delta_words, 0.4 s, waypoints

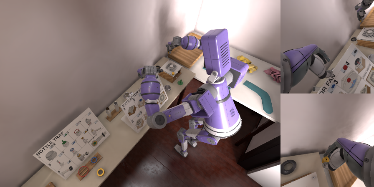R 258 1065 1223, 0 100 0, -11 0 99, 17, tips 14 29 124, 24 61 126, 6 61 125, -10 42 56. L 10 914 758, 0 100 0, 42 0 -91, 33, tips 15 -23 124, 24 -71 126, 7 -71 125, -10 -40 66. Base. Camera 2097, -2 82 57, 100 2 0

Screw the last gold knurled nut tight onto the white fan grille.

R right 3 down 3 near 11 ccw 19 close 15t502512497i498492498m500496499r499501499 L right 0 open 1t500500500i500500500r500500500 B500500500
